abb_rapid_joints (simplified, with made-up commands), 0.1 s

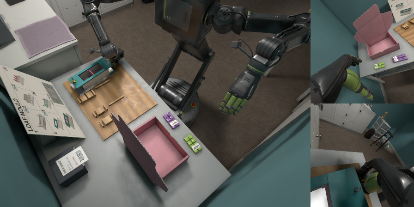R joints 85 39 -112 103 98 -99 -150, 341 -237 27, 0 0 -100, -82 -57 0, 26, tips 15 26 125, 24 67 125, 7 67 125, -10 40 66, -21 39 60. L joints 59 112 -44 123 97 -62 18, 345 441 289, 0 0 -100, -100 0 0, 96, tips 15 12 123, 21 -106 124, 4 -106 125, -13 -107 122, -28 -104 102. Torso joints 415. Base. Camera 874 468 942, -43 -31 -85, -63 78 3
T_ROB_R: MoveAbsJ [84.5,39.1,-111.7,103.4,98.4,-98.7,-150.1], v10, fine, tool0;
T_ROB_R: g_MoveTo 26.0;
T_ROB_R: Set_thumb [15.3,26.3,124.8];
T_ROB_R: Set_index [23.5,67.3,125.4];
T_ROB_R: Set_middle [6.6,67.4,125.1];
T_ROB_R: Set_ring [-9.8,40.1,66.2];
T_ROB_R: Set_little [-21.4,39.2,59.6];
T_ROB_L: MoveAbsJ [59.1,111.9,-44.3,122.5,97.4,-62.4,18.4], v10, fine, tool0;
T_ROB_L: g_MoveTo 96.0;
T_ROB_L: Set_thumb [15.0,12.0,123.1];
T_ROB_L: Set_index [21.1,-105.7,124.2];
T_ROB_L: Set_middle [4.0,-106.2,125.3];
T_ROB_L: Set_ring [-12.5,-106.9,121.5];
T_ROB_L: Set_little [-28.1,-104.4,102.2];
Set_torso [414.8];
Set_base [0.0,0.0,0.0];

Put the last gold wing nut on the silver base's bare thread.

T_ROB_R: MoveAbsJ [84.5,39.1,-111.7,103.4,98.3,-98.7,-150.1], v10, fine, tool0;
T_ROB_R: g_MoveTo 23.3;
T_ROB_R: Set_thumb [15.3,29.7,124.8];
T_ROB_R: Set_index [23.5,64.9,125.4];
T_ROB_R: Set_middle [6.6,65.0,125.2];
T_ROB_R: Set_ring [-9.8,40.1,66.3];
T_ROB_R: Set_little [-21.2,39.3,59.7];
Set_base [0.1,0.1,0.0];
